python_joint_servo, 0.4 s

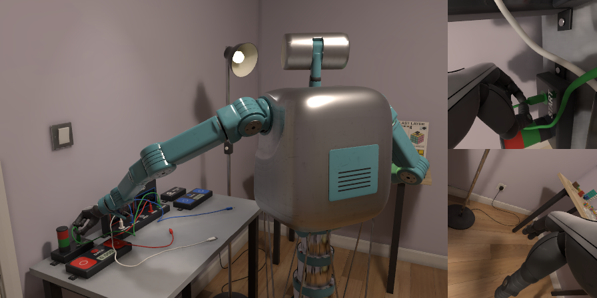R joints -14 38 -7 104 21 -43 20, 366 -360 -12, 0 0 -100, 100 0 0, 96, tips 15 -12 123, 21 106 124, 4 106 125. L joints 36 63 -66 50 5 -42 51, 382 765 62, -30 71 -64, -92 -39 -1, 0, tips 17 -38 106, 19 -52 109, 6 -45 62. Torso joints 378. Base. Camera -921 712 657, 90 -37 -23, -38 -92 -1
right.servo_j([-0.248, 0.661, -0.115, 1.810, 0.374, -0.753, 0.347])
right.gripper.move(0.096)
right.move_thumb(0.015, -0.012, 0.123)
right.move_index(0.021, 0.106, 0.124)
right.move_middle(0.004, 0.106, 0.125)
left.servo_j([0.626, 1.101, -1.146, 0.881, 0.095, -0.731, 0.895])
left.gripper.move(0.000)
left.move_thumb(0.017, -0.038, 0.106)
left.move_index(0.019, -0.052, 0.109)
left.move_middle(0.006, -0.045, 0.062)
torso.move(0.378)
base.move(0.000, 0.000, 0.000)

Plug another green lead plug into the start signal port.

right.servo_j([-0.243, 0.658, -0.117, 1.814, 0.368, -0.764, 0.350])
left.servo_j([0.644, 1.041, -1.177, 0.790, 0.082, -0.689, 0.916])
left.move_thumb(0.022, -0.063, 0.088)
left.move_index(0.026, -0.028, 0.087)
